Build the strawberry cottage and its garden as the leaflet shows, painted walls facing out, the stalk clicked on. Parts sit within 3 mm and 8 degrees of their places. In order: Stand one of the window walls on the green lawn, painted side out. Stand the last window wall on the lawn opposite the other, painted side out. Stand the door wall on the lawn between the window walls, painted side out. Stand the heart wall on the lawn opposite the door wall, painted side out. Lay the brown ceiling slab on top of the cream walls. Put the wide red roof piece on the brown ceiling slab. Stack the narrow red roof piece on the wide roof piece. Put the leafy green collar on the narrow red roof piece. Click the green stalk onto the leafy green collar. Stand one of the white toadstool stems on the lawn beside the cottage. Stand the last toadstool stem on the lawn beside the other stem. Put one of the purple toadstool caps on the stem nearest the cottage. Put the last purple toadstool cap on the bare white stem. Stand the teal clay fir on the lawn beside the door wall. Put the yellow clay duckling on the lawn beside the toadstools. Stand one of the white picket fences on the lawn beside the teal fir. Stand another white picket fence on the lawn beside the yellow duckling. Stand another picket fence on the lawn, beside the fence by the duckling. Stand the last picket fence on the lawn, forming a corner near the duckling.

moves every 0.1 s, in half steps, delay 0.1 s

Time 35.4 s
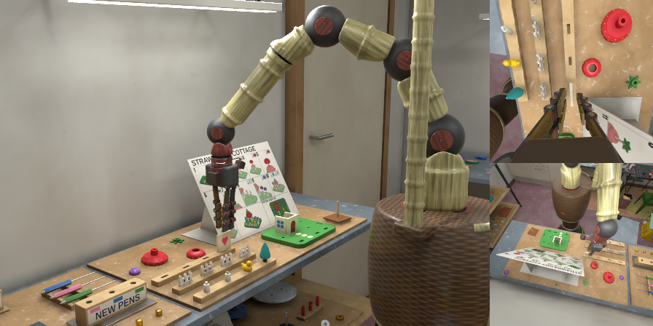C512 R482629646501600499423501564023e555486628

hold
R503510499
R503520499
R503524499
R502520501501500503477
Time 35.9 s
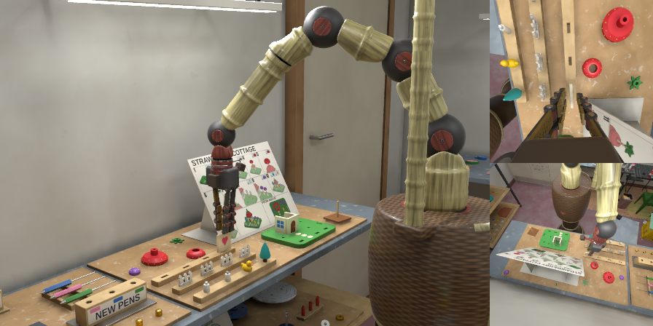C512 R482631646500600499423501564023e553487629

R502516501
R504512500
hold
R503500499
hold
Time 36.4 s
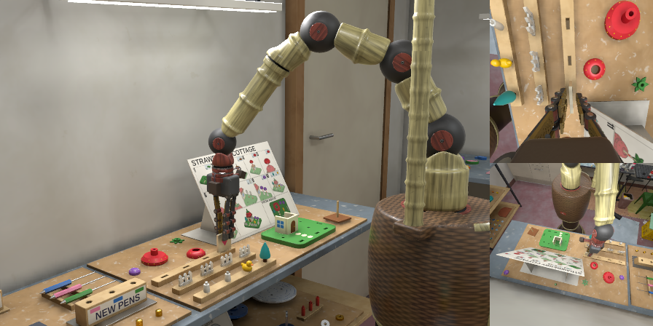C512 R482636646499600500423500564017e552490629

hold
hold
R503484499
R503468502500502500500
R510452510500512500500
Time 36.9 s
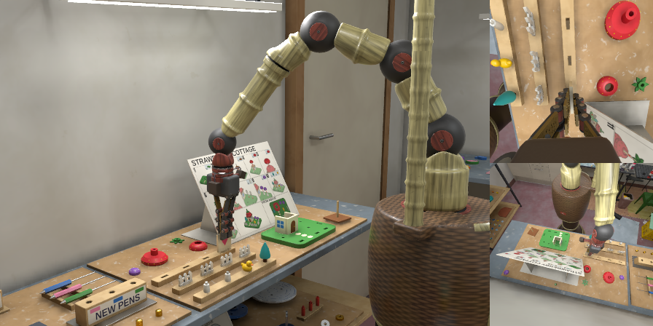C512 R482636646499600499423500564006e552489629

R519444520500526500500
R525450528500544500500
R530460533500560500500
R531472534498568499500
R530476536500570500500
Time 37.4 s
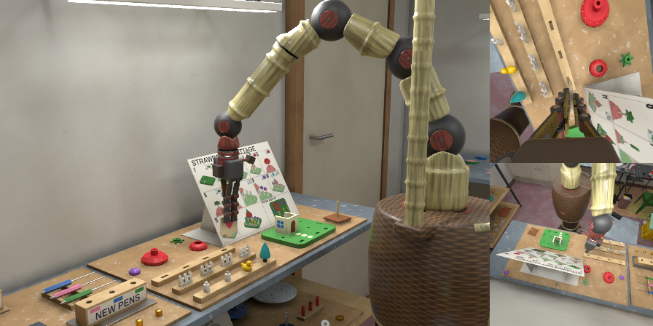C512 R486624651499600500447500585006e560482630

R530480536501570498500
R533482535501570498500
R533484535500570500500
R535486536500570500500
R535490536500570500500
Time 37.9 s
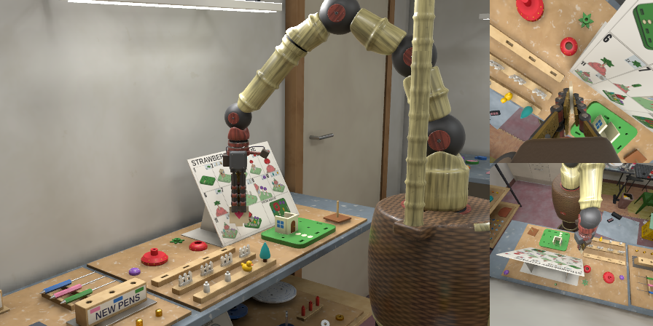C512 R494620661499600500510500600006e566478634

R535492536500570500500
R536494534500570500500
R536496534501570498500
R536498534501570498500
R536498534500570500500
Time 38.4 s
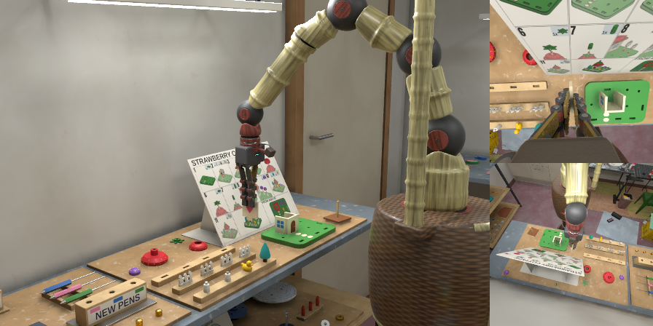C512 R503619671499600500569500572006e571476638

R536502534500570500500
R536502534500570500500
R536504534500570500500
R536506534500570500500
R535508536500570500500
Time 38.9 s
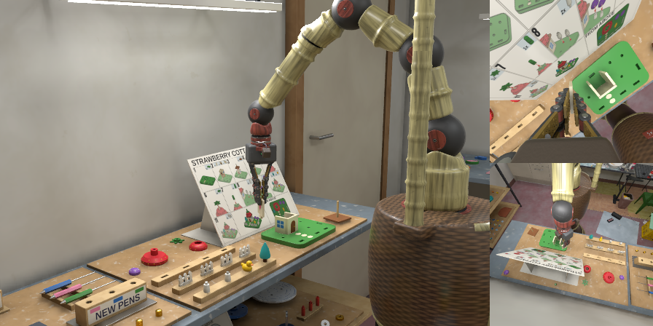C512 R512620680499600500599501515006e575475643

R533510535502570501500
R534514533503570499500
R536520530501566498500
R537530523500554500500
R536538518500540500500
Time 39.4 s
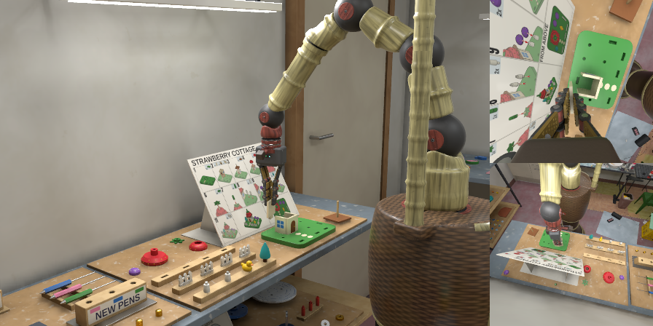C512 R521624690500600500588500452006e577477648

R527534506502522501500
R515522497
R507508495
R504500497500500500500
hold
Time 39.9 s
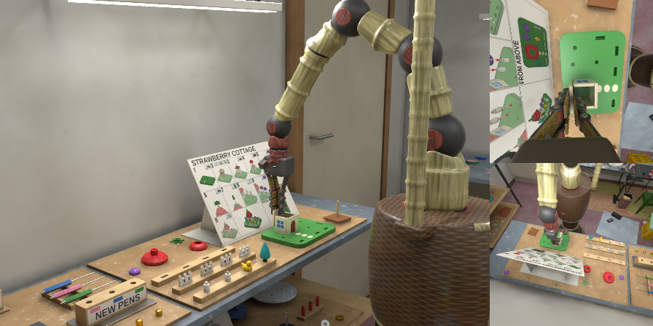C512 R526632691500600501577501436006e576480651

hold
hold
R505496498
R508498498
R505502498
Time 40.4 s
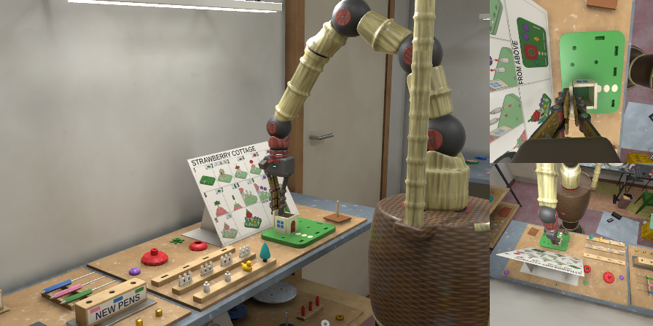C512 R527632691500600500577500436006e576480652

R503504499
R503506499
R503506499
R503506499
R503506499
